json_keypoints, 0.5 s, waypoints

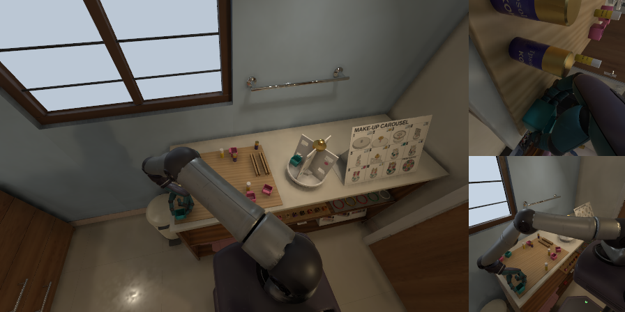R 380 308 35, -79 14 -60, 1 -97 -24, 42, tips 14 18 124, 23 75 126, 7 73 125, -10 40 64, -21 39 58. Base. Head -11 52. Camera 16 141 852, 60 -12 -79, -20 -98 0
{"arm": {"points": [475.1, 291.6, 106.4, 379.9, 338.0, 42.1, 380.7, 278.2, 27.3], "thumb": [14.5, 17.6, 124.3], "index": [23.5, 75.4, 125.5], "middle": [6.7, 73.0, 125.2], "ring": [-9.6, 40.2, 63.7], "little": [-20.8, 39.2, 57.5]}, "base": [0.0, 0.0, 0.000], "head": [-0.199, 0.908]}

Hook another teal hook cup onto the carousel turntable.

{"arm": {"points": [472.2, 277.0, 116.4, 379.2, 321.1, 50.3, 377.4, 275.5, 39.1], "thumb": [15.7, 29.1, 122.6], "index": [22.8, 68.3, 124.3], "middle": [5.7, 67.9, 124.1], "ring": [-9.5, 40.1, 58.1], "little": [-21.0, 40.3, 53.0]}, "base": [0.1, -0.1, 0.001], "head": [-0.196, 0.908]}
